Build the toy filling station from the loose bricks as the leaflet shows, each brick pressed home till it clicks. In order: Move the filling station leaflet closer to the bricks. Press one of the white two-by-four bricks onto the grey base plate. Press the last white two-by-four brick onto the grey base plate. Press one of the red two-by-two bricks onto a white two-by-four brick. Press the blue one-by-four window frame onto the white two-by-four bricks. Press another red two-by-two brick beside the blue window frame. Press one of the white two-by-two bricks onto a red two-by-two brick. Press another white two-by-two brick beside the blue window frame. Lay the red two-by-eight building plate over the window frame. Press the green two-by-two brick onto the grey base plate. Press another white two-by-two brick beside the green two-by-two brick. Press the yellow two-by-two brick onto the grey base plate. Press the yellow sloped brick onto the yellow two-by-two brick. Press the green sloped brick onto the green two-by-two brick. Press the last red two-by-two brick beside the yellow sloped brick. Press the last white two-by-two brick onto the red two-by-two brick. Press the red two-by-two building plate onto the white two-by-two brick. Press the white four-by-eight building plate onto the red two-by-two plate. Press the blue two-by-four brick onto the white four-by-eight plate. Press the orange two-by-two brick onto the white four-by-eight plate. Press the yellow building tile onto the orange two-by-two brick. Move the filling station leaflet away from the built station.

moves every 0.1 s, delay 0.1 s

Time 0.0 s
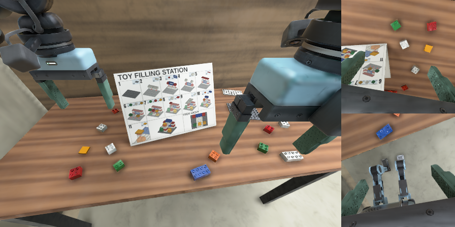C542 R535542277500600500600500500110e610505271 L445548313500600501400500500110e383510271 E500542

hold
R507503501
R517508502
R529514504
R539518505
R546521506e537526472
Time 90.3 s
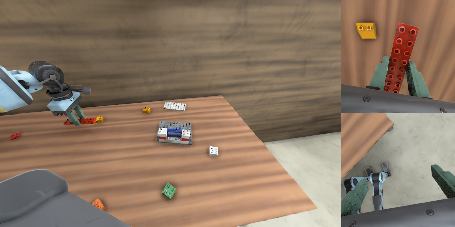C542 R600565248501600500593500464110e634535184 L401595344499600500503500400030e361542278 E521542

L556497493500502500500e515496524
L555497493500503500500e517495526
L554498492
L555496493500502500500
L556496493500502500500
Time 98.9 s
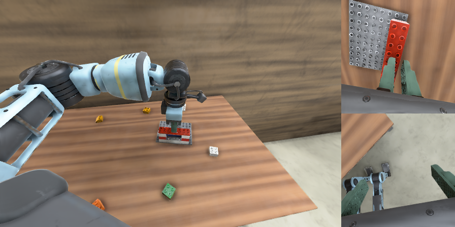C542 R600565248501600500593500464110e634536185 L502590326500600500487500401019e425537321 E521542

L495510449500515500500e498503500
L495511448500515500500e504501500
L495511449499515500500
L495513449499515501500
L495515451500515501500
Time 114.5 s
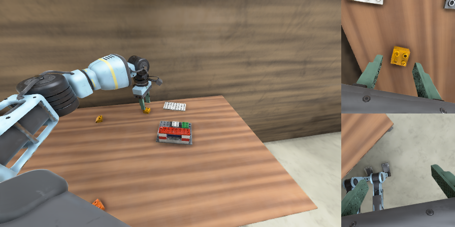C542 R600565248501600500593500464110e634536185 L464602382500600500472500404053e418544320 E521542

hold
L500507500500500500491
L501515499
L501519498
L501518498
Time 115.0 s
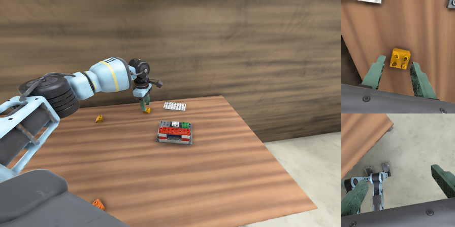C542 R600565248501600500593500464110e634536185 L464607381500600500472500404044e418546320 E521542

L500511498
hold
hold
L500499500500499500460
L500500501500500500460
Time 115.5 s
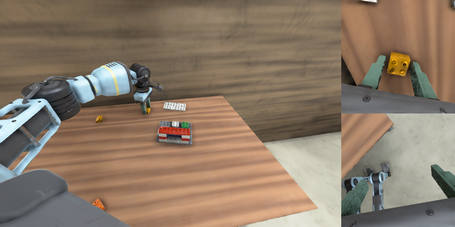C542 R600565248501600500593500464110e634536185 L464610381500600500472500404043e418548320 E521542

L500500501500500500463
L500500500
hold
hold
L503495497e499493500
L508490492
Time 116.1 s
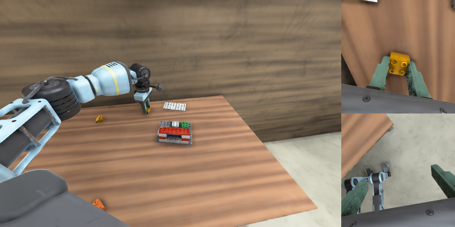C542 R600565248501600500593500464110e634536185 L464610381500600500473500404030e418548320 E521542

L519488482500497501500
L529491471500495501500
L534492466500494500500
L535493464500493500500
L536494464499493500500
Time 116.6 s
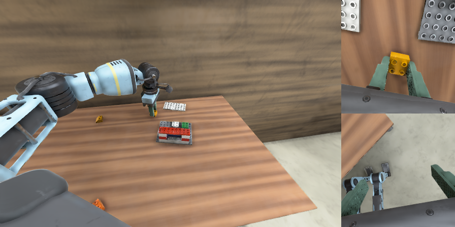C542 R600566248501600500593500464110e634536185 L477605368500600501480501402030e418545320 E521542

L535496465499494500500
L528500472500495500500
L520504480500496500500
L510504490
L504502497
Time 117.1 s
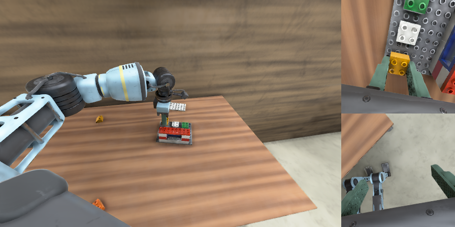C542 R600566248501600500593500464110e634536185 L492605353499600500490500401030e423545321 E521542

hold
hold
L499504499
L499508499500500499500
L499509499
L499506500
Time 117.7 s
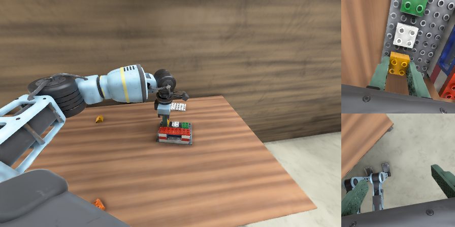C542 R600566248501600500593500464110e634536185 L492607353500600500490500401030e423546321 E521542

L500503500
hold
hold
L500506500
L500510500
L499513500499500501500
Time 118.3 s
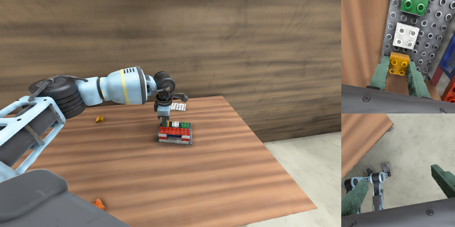C542 R600566248501600500593500464110e634536185 L492608353501600500490500401030e423547321 E521542

L499515500
L499514500
hold
hold
L500507500
L500502500500500500511
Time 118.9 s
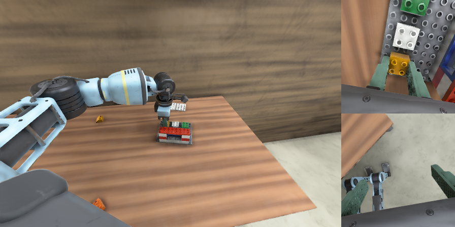C542 R600566248501600500593500464110e634536185 L492609353500600500490500401030e423547321 E521542

L500501500
hold
hold
L500499500
hold
hold
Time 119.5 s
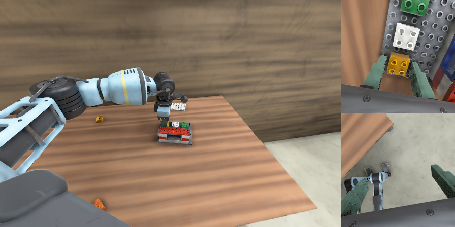C542 R600566248501600500593500464110e634536185 L492609352500600500490500401041e423547321 E521542

hold
L497493500
L492486501500500500512
L476487504500498500500
L460492506500496500500e466492493
L450495507500494500500
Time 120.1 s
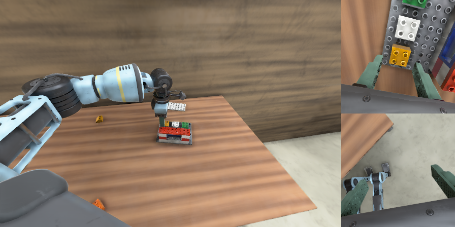C542 R600566248500600500593500464110e634536185 L487605353500600500491500400053e418545320 E521542

L446496508500493500500
L445497508500493500500
L446498508500493500500
L446498508500493501500
L446498508500493501500
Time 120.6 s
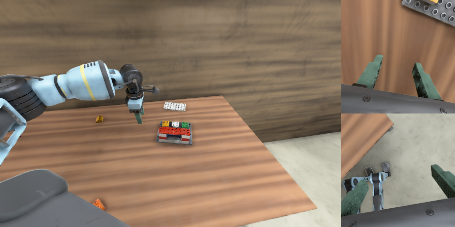C542 R600566248500600500593500464110e634536185 L459603357501600501503501400053e397544313 E521542

L446498508500493500500
L446498508499493500500e473496481
L446497508499493500500
L446497508500493500500
L446499507500493500500
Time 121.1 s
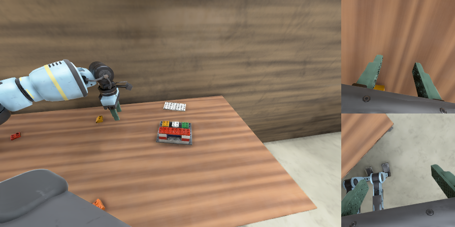C542 R600566248501600500593500464110e634536185 L430601362500600500516500401053e381543303 E521542

L448500507500493501500
L457503506500494501500
L470506505500496500500
L484505503
L495502501
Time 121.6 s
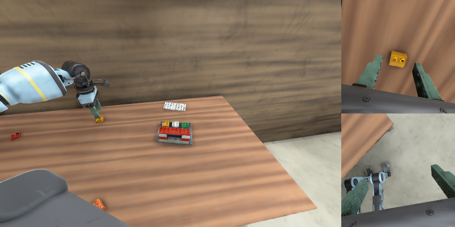C542 R600566248501600500593500464110e634536185 L406602365500600500527500404053e373544296 E521542

hold
hold
L501508497500500500493
L501515495
L501519496
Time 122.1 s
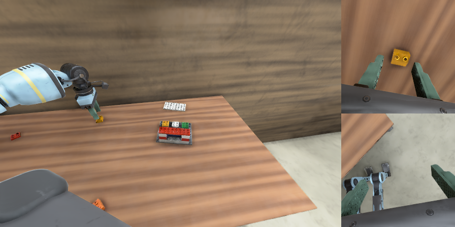C542 R600566248501600500593500464110e634536185 L405605364500600500527500404046e373544295 E521542

L500518499
L500512500500501500500
hold
hold
L500499500500500500460
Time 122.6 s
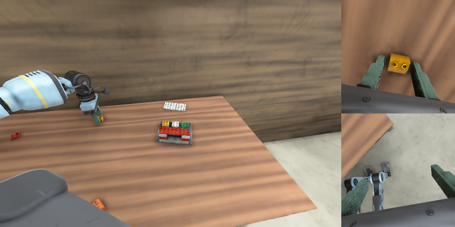C542 R600566248501600500593500464110e634536185 L405611364500600500526500404046e373546295 E521542

L500500500500500500460
L500500500500500500464
hold
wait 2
L505495499
L512490499500503500500
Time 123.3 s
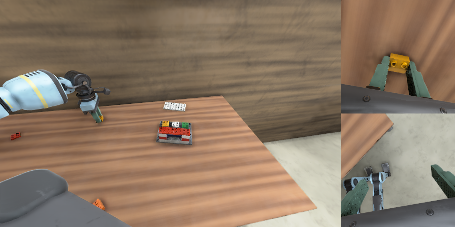C542 R600566248501600500593500464110e634536185 L405611364500600500526500404030e373546295 E521542

L526489497500513500500e506494507
L538492495500524501500
L545493494500529500500
L546494494500530500500
L546495494500531500500
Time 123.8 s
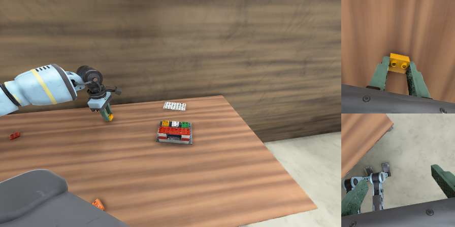C542 R600565248500600500593500464110e634536185 L422605361500600500492500400030e377543299 E521542

L547495494500531500500
L546495493500530499500
L547494493500530499500
L546495494500530500500e526496517
L546495494500530500500e527495516
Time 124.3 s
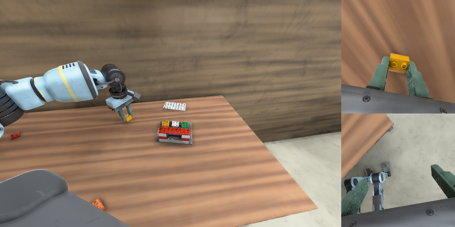C542 R600565248501600500593500464110e634536185 L447603358500600500439500421030e388544308 E521542

L547495494500531500500e530497516
L546495494500530499500e532498516
L546495494500530499500
L546495494500530500500
L547495494500531500500
